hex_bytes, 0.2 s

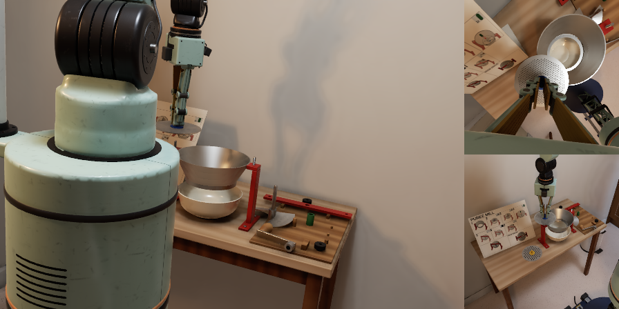R -127 347 1523, -2 100 1, 41 2 -91, 10. Camera 623, 3 28 96, 99 -11 0

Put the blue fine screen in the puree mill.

9E69B8815800800800FF7
